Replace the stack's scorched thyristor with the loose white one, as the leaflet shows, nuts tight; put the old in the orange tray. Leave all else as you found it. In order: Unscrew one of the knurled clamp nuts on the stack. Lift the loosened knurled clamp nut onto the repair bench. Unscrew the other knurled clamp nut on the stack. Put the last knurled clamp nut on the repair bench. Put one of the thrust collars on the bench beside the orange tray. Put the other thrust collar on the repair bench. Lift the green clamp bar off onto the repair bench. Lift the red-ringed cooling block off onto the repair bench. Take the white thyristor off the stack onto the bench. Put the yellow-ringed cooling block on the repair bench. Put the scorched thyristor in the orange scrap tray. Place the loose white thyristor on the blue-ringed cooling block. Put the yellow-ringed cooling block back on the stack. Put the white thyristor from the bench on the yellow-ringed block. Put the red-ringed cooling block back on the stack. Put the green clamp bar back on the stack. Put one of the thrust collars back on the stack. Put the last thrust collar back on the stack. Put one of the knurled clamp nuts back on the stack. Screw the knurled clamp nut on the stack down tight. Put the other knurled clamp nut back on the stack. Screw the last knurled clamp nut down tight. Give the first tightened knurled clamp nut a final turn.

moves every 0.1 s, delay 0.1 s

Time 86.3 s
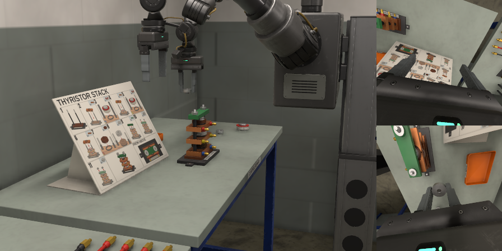C513 R497569690500600500405500530032e536470731 L475544593500600500469500405110e504461538

R495500532500546500500
R495502532501546500500
R495503532501546500500
R495507531501547500500
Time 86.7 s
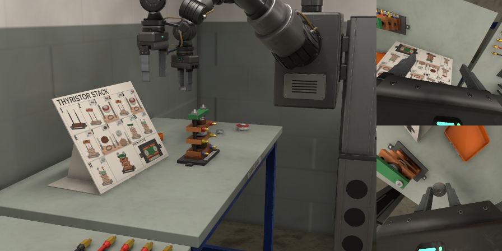C513 R495569703500600500441500581032e538473740 L475544593500600500469500405110e504461538

R494510531500547501500e505514520
R494515532500547501500e504516519
R494518532500546500500
R495521532500546500500
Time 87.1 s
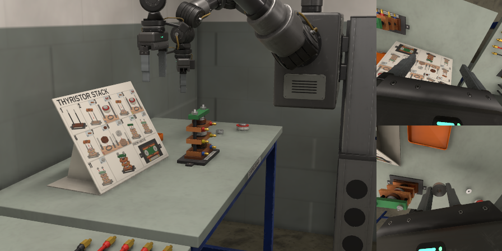C513 R492573715500600500501500600032e540479748 L475544593500600500469500405110e504461538

R495523532500546500500
R495524532500547500500
R495524531500546500500
R495525532501547500500e501524513
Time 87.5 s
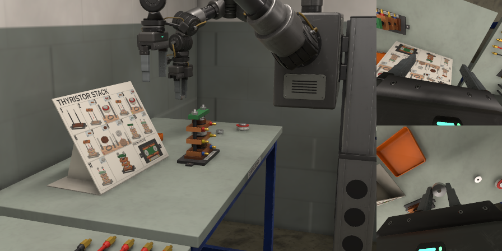C513 R490582728500600499560500580032e540489755 L475544593500600500469500405110e504461538

R494525532501546500500e502522512
R494524531501547500500e502523511
R495525531500546501500e502525511
R495530531500545501500
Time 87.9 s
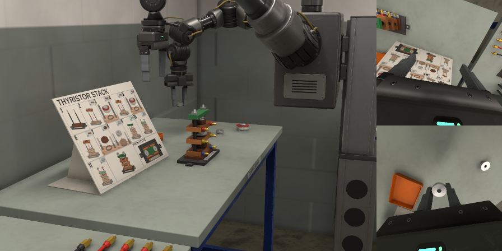C513 R488592740500600500596500528032e541498760 L475544593500600500469500405110e504461538

R496536529500542500500
R497546521500531500500
R497551511501518500500
R499547504
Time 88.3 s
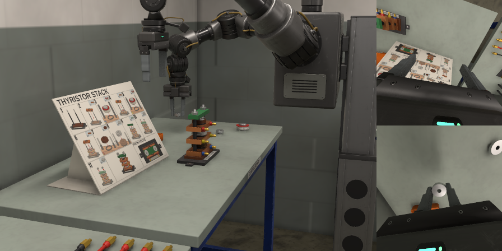C513 R486606751500600499596500473032e541511763 L475544593500600500469500405110e504461538

R499537500
R500523500500500501500
R500513499499500501516
R500505500
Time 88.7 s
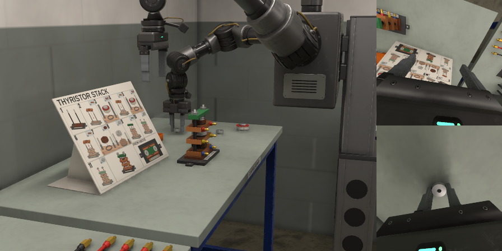C513 R486621752500600500594500467032e538522761 L475544593500600500469500405110e504461538

hold
hold
hold
hold
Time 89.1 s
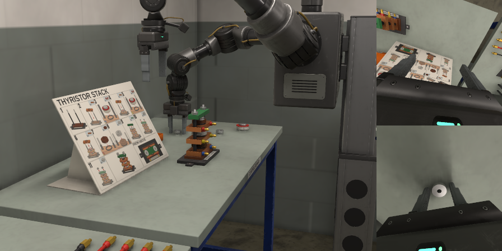C513 R486623752500600500594500467048e539523762 L475544593500600500469500405110e504461538

hold
R501492500
R501481499e502484503
R500465499
R501454498
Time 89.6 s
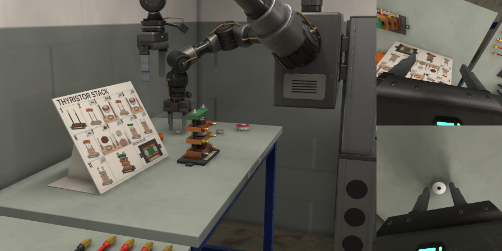C513 R486618752500600499594500467048e539520762 L475544593500600500469500405110e504461538

R503448491
R507449481
R510456469
R512461461500500499488e502470495
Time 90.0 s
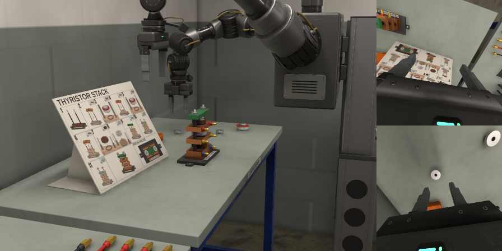C513 R487599747499600500594501467048e542508764 L475544593500600500469500405110e504461538

R514465456e499465489
R515466455e498467487
R515466455e498470486
R515466455e497468482
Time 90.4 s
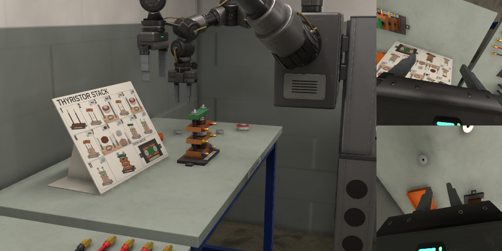C513 R493585731500600500594500467036e542496761 L475544592500600500469500405110e504461538

R515468454500500500500e497468480
R515471452e495474479
R516477449e492482478
R517483447e489486475
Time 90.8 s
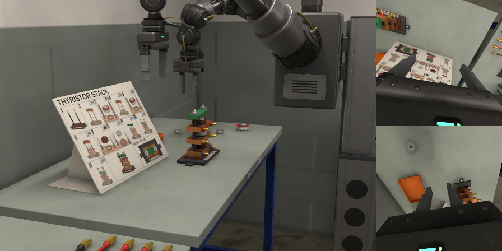C513 R499572713499600500594501467036e541484754 L475544593500600500469500405110e504461538

R517491446e485491472
R517496446e483494469
R518499446
R518502447
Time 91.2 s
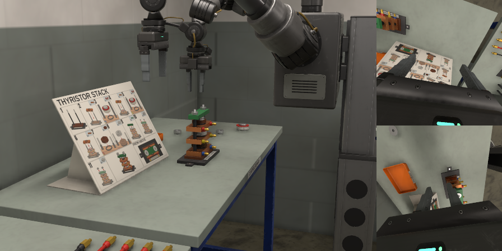C513 R506569692499600501594501467036e536480743 L475544593500600500469500405110e504461538

R515507454
R511514465
R506521481
R502525493
